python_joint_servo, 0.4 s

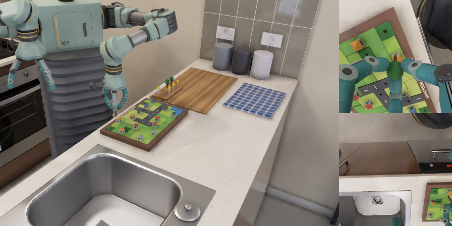R joints 100 48 -78 116 -123 131 113, 424 -224 233, 0 0 -100, 0 100 0, 142, tips 0 -82 147, 71 41 147, -71 41 147. L joints 99 18 -104 97 -110 92 -93, 485 41 98, -1 0 -100, -79 -61 1, 17, tips 0 16 146, 15 -9 146, -14 -8 146. Torso joints 420. Base. Camera 1512 -333 694, -74 45 -49, 50 87 5
right.servo_j([1.747, 0.831, -1.369, 2.024, -2.144, 2.283, 1.977])
right.gripper.move(0.142)
right.move_thumb(0.000, -0.082, 0.147)
right.move_index(0.071, 0.041, 0.147)
right.move_middle(-0.071, 0.041, 0.147)
left.servo_j([1.727, 0.315, -1.821, 1.700, -1.923, 1.614, -1.615])
left.gripper.move(0.017)
left.move_thumb(0.000, 0.016, 0.146)
left.move_index(0.015, -0.009, 0.146)
left.move_middle(-0.014, -0.008, 0.146)
torso.move(0.420)
base.move(0.000, 0.000, 0.000)

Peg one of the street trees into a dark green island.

right.servo_j([1.747, 0.830, -1.368, 2.024, -2.144, 2.283, 1.979])
left.servo_j([1.674, 0.207, -1.843, 1.543, -1.923, 1.573, -1.739])
left.gripper.move(0.003)
left.move_thumb(0.000, 0.012, 0.144)
left.move_index(0.008, -0.004, 0.142)
left.move_middle(-0.007, -0.005, 0.142)
